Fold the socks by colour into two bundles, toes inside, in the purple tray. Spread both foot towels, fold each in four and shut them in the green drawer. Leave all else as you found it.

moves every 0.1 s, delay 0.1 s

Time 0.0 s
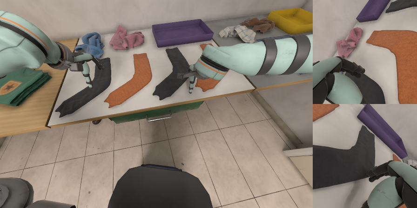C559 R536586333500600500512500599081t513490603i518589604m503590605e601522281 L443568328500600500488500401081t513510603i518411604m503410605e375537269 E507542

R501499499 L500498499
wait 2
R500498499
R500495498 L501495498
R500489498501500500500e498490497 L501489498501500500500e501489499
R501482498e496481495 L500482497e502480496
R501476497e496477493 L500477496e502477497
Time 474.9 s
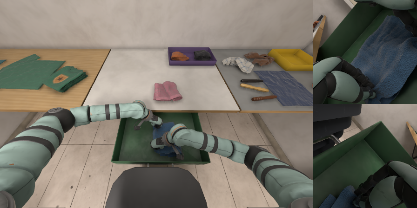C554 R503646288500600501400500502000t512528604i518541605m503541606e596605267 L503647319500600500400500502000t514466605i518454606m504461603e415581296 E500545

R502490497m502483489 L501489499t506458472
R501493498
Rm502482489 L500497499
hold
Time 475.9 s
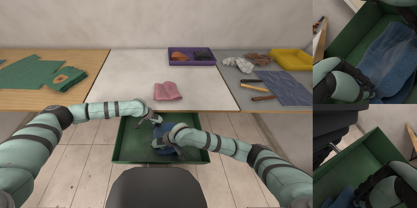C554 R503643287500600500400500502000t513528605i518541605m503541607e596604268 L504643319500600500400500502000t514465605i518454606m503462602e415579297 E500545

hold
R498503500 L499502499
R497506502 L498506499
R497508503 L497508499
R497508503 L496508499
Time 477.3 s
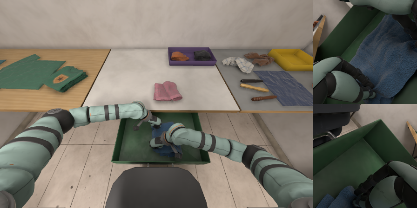C554 R501649289500600500400500502000t512529605i518542605m503542606e593606268 L502649319500600500400500502000t514465605i518453606m503461602e415582295 E500545

Rt500488500i500520500m501519499 Lt499517500i500485500m500479503
Rt501485500i501521499m501519499 Lt499521499i500484499m501481502
Ri500514499m501511499 Lt500515500i500489500
Rt500495500i500505500m500504500 Lt500506500i500496500
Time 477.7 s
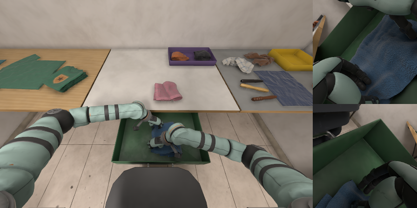C554 R501649289500600500400500502031t513518604i518562605m504562605e593606268 L501649319500600500400500502031t512482604i518439605m503440605e414582295 E500545

Ri500499500 Lm500499500
Lt500499500i500501500
Ri500499500 Li500501500
hold
L500498499
R499498500 L499498499
R498498500
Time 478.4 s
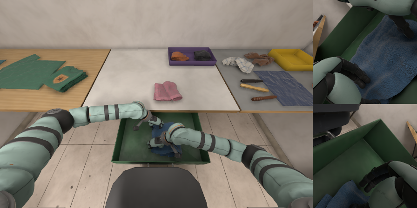C554 R501649290500600500400500502033t513517604i518562605m503562605e593606268 L501649319500600500400500502032t513483604i518439605m504439605e414582295 E500545

L499498499
R499498499 L499498499
L499498499
R499498500 L499498499
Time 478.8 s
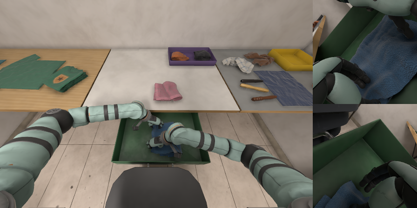C554 R500649290500600500400500502033t513517604i518562605m503562605e593606268 L501649319500600500400500502032t513483604i518439605m504439605e414582295 E500545

R499497500 L500497499
R500496499 L500496499
R500495499 L500494499
R500494499 L500494499
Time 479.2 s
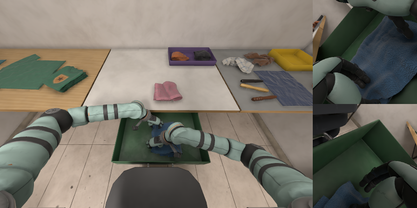C554 R500648290500600500400500502033t513517604i518562605m503562605e592606269 L501648319500600500400500502031t513483604i518439605m504439605e413581295 E500545

R500495499 L500495499
hold
hold
hold
R501500499 L500500499
